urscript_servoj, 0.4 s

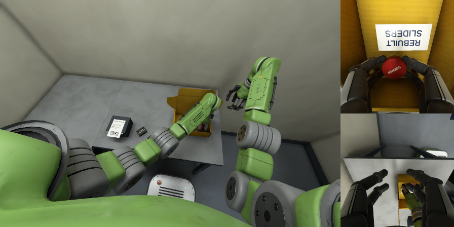R joints 11 16 70 21 134 141 -68, 588 -266 177, -1 14 -99, -100 -8 0, 40, tips 19 -28 147, 18 28 147, -18 28 147, -18 -28 147. L joints -37 22 31 42 141 116 3, 500 -123 18, 0 -1 -100, 100 8 0, 33, tips 19 18 146, 18 -31 146, -18 -34 146, -18 21 146. Torso joints 772. Base. Head 10 58. Camera 102 10 755, 52 9 -85, 17 -98 0
servoj([0.1995, 0.2737, 1.2287, 0.3703, 2.3353, 2.4535, -1.1802]) # right
rq_move(174) # right
set_thumb([0.019, -0.028, 0.147]) # right
set_index([0.018, 0.028, 0.147]) # right
set_middle([-0.018, 0.028, 0.147]) # right
set_ring([-0.018, -0.028, 0.147]) # right
servoj([-0.6512, 0.3756, 0.5457, 0.7385, 2.4688, 2.0290, 0.0570]) # left
rq_move(188) # left
set_thumb([0.019, 0.018, 0.146]) # left
set_index([0.018, -0.031, 0.146]) # left
set_middle([-0.018, -0.034, 0.146]) # left
set_ring([-0.018, 0.021, 0.146]) # left
set_torso([0.772])
set_base([0.000, 0.000, 0.0000])
set_head([0.1759, 1.0109])

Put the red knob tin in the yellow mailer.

servoj([-0.6511, 0.3722, 0.5445, 0.7408, 2.4703, 2.0249, 0.0591]) # left
rq_move(164) # left
set_thumb([0.019, 0.027, 0.146]) # left
set_index([0.018, -0.039, 0.146]) # left
set_middle([-0.018, -0.042, 0.146]) # left
set_ring([-0.018, 0.030, 0.146]) # left
set_head([0.1739, 1.0103])
